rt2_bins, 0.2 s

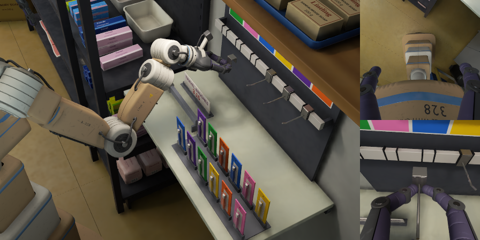R 540 -589 278, 70 -50 -52, -58 -81 1, 6, tips 0 -11 146, 0 11 147. L 283 -26 437, 0 0 -100, 0 -100 0, 126, tips 0 75 146, 0 -74 147. Base. Camera -442 -917 1124, 61 30 -73, 45 -89 1

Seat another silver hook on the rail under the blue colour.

0 144 106 136 128 128 128 255 128 128 128 128 128 128 128 128 128 128 128 128 0 128 128 128 128 128 128 128 128 128
